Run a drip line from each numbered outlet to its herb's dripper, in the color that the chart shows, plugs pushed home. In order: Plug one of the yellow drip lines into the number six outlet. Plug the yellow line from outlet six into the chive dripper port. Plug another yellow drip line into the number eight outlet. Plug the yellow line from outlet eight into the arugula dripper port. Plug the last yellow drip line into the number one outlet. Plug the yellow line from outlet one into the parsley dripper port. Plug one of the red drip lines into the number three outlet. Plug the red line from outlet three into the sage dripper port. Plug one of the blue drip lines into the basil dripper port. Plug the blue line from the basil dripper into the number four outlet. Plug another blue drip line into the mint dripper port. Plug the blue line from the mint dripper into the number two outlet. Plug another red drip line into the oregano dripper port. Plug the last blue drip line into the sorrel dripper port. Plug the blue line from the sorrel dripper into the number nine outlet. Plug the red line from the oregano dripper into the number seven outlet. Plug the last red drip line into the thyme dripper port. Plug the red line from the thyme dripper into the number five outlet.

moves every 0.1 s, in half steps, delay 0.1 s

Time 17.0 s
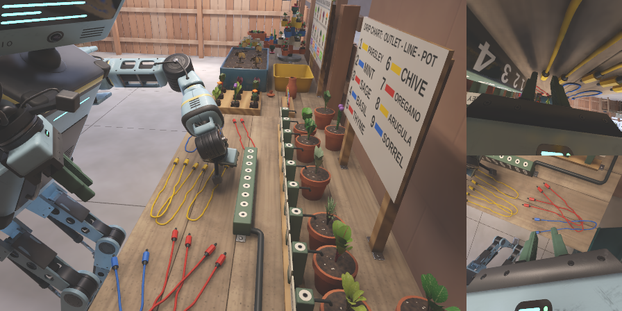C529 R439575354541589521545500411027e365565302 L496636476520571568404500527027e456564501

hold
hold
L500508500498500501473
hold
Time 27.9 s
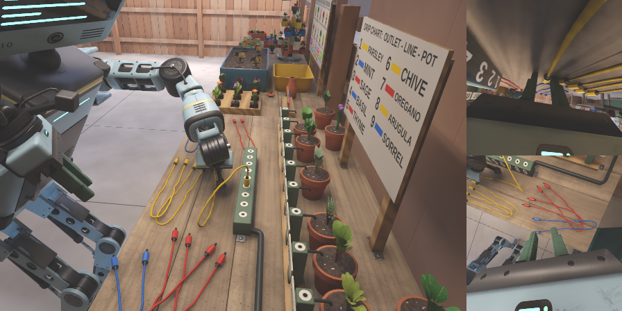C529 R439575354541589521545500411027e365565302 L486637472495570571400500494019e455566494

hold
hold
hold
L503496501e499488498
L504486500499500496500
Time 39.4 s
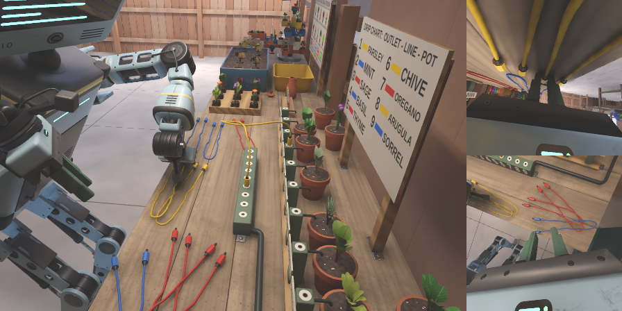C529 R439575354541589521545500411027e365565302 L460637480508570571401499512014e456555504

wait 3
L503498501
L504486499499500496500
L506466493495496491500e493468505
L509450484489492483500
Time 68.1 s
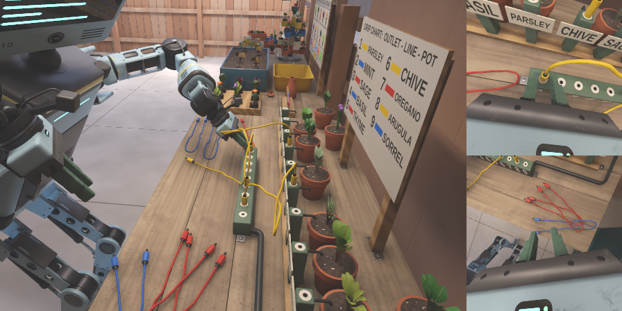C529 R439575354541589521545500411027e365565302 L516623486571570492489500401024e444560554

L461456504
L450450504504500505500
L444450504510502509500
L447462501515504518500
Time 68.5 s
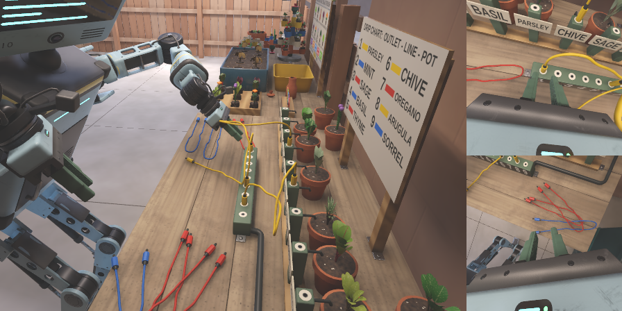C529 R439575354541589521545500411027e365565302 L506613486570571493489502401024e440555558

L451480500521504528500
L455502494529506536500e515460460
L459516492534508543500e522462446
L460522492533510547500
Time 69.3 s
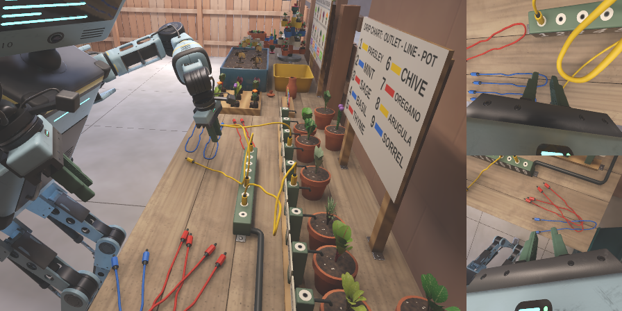C529 R439575354541589520545500411027e365565302 L486615484520596521466527410024e446544542

L460522492522512552503
L460522492517512551500e523520442
L460524492516512552500
L463526493514510553500
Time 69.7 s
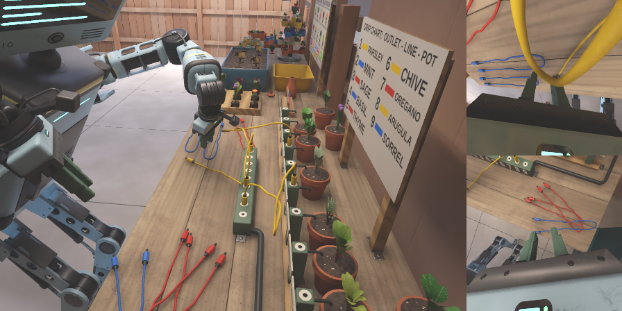C529 R439575354541589520545500411027e365565302 L477620482484592535447523418027e452548530

L467528493512508553500
L472526494510508548500e515542449
L474522495506508538500e509522451
L483514496504506526500e504514466
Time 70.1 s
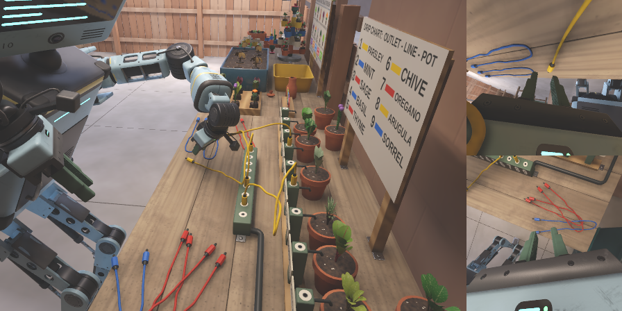C529 R439575354541589520545500411027e365566302 L471625481457579544437508423027e456558518

L491510499503502518500e502516482
L496506500
hold
L500500500
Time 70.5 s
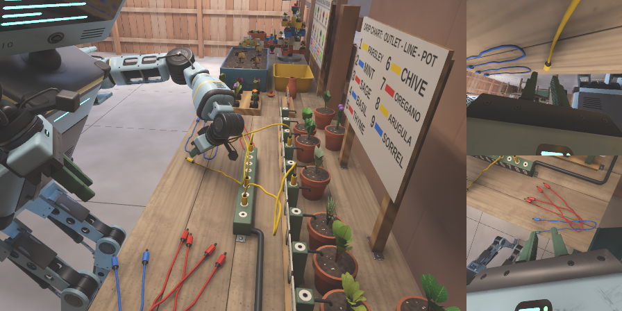C529 R439575354541589521545500411027e365565302 L469627480446571546434500425027e457561513

hold
hold
hold
L490514506500498500500
L477528513500496500500
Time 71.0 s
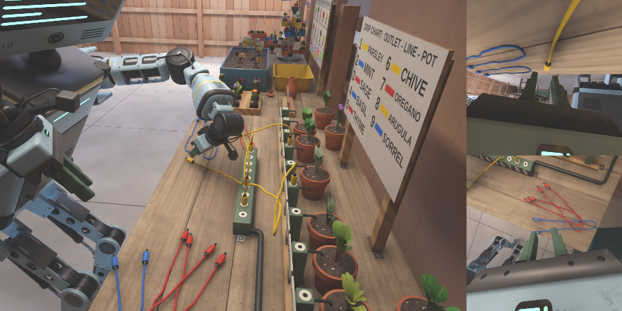C529 R439575354541589521545500411027e365565302 L468627480447571546434500424027e457561513

L476536516
L481540512500496500500
L488534507
L496522501
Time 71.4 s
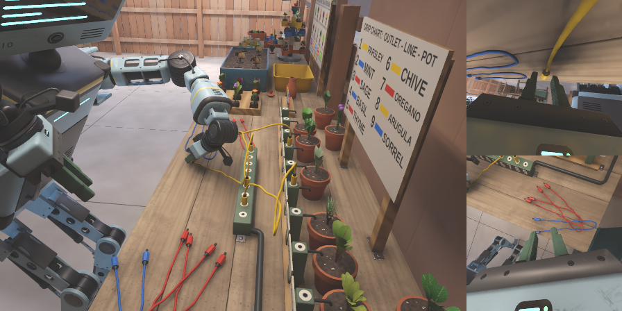C529 R439575354541589521545500411027e365565302 L463636483445571545437500423027e457564517

L500510500
L500508500500500500473
hold
hold
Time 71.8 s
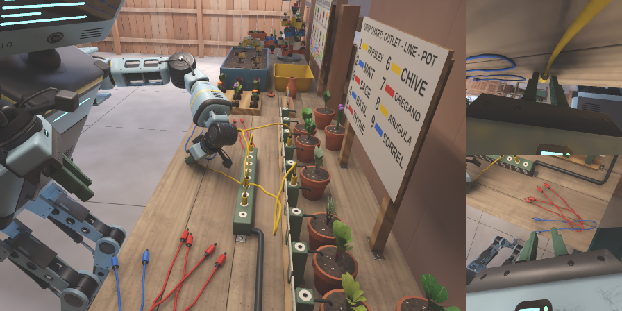C529 R439575354541589521545500411027e365565302 L463637483445570545437500423015e457566517

hold
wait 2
L501498504
L503486503500500496500
L510466505498500490500e495460510
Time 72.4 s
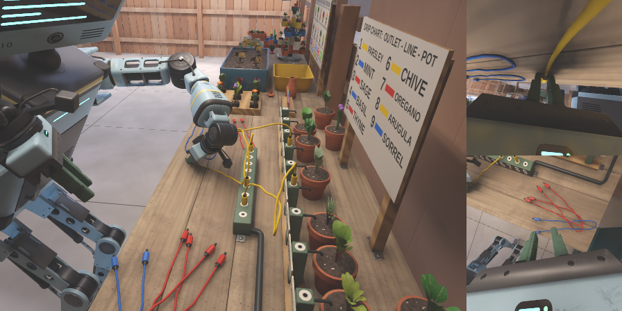C529 R439575354541589521545500411027e365566302 L463637483445570545437500423014e457566517

L519450505497498480500e493446520
L531440509495494465500
L544440515494492455500
L554440518490490450500
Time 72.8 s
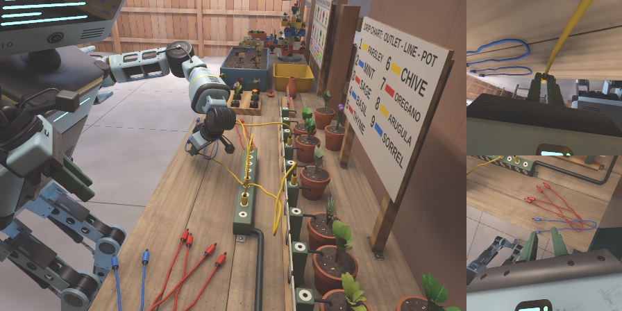C529 R439575354541589521545500411027e365565302 L468627484456579542439509421014e455555522

L556440517488490447500
L556440517485490444500e464440557
L556440517483488444500
L557438519480488448500
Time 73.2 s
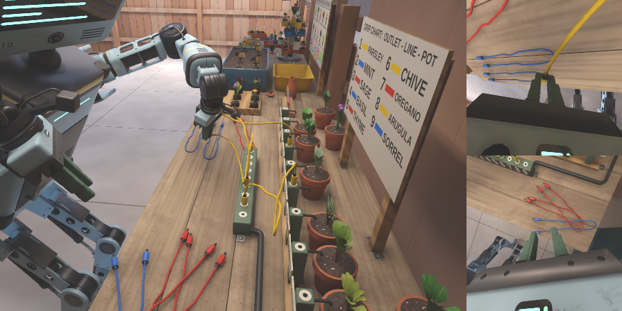C529 R439575354541589521545500411027e365565302 L480614488489594532452524415014e448542535

L558440518478488448500e465486565
L558440516474488450500e466504569
L558438516473488451500
L556438517471490451500e467518564
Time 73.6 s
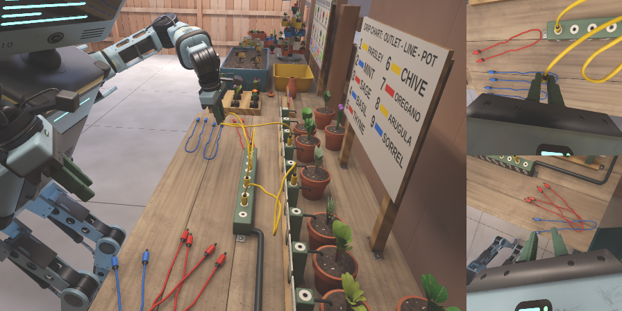C529 R439575354541589521545500411027e365566302 L492600492525595517471524407014e440538549

L556440517469490452500e470532563
L560446516468490456500e474530550
L564456512472492461500e482522532
L577480505478496470500e500522511
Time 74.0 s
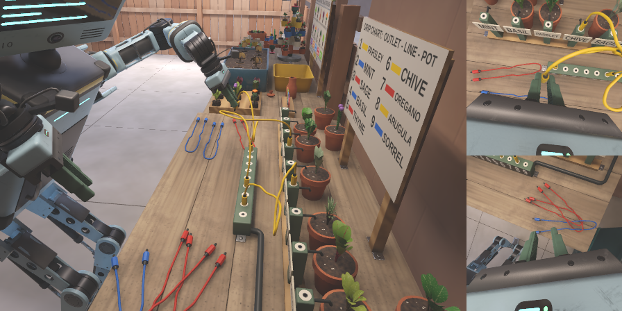C529 R439575354541589521545500411027e365565302 L503589496554584502484512402014e434543561

L587504499486498480500e517520489
L600526494492498490500e536518465
L605542490e548524447
L602550487e550528440
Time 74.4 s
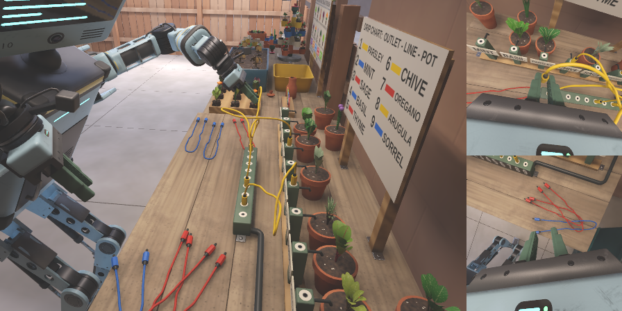C529 R439575354541589521545500411027e365565302 L524587497569572492489500401014e437547559

L592550488e547526437
L576544490
L555542492
L534530493
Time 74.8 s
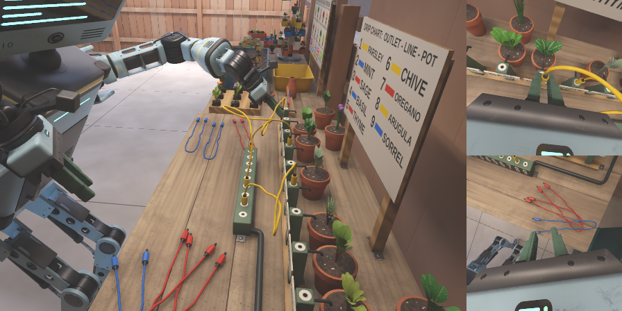C529 R439575354541589520545500411027e365565302 L544597495569572492489500401014e447553547

L516518496
L506510498
hold
L502502499
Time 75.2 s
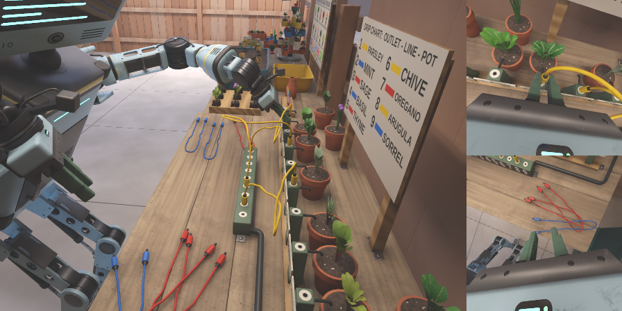C529 R439575354541589521545500411027e365565302 L549601494570571492489500401014e449557543

hold
hold
hold
hold
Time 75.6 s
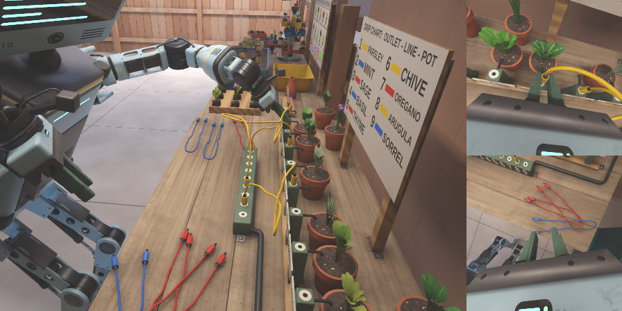C529 R439575354541589521545500411027e365565302 L550602494569571492489500401014e449557543

hold
L498506501499500498500
L497512503
L497518503500500496500
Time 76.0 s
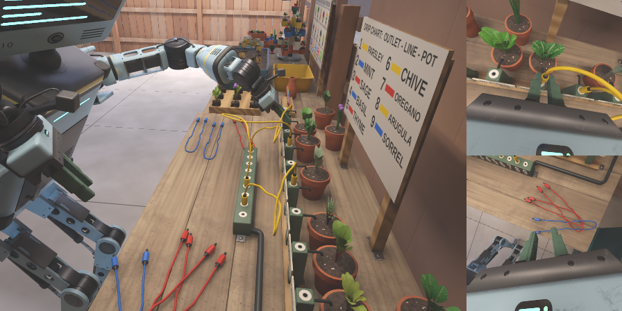C529 R439575354541589521545500411027e365565302 L550602494570571492489500401014e449557543

L499520503
L501524502
L502524499
L502528499
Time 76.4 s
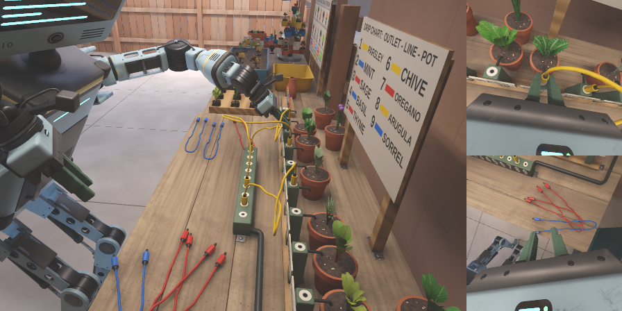C529 R439575354541589521545500411027e365565302 L549606494571570492489500401014e449559544

L502532499
L502534499
L504536500e505506492
hold
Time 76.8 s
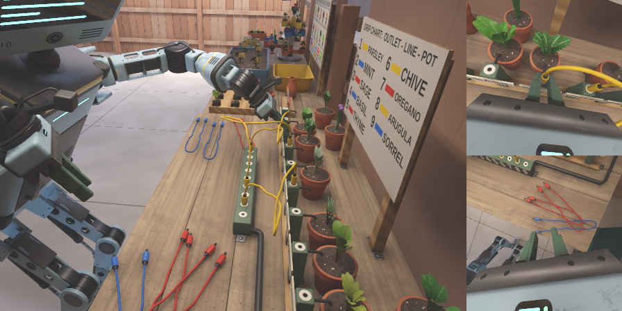C529 R439575354541589521545500411027e365565302 L549608494573568492489500401014e449561544

L502528499
L500520500
L500512500
L498504501
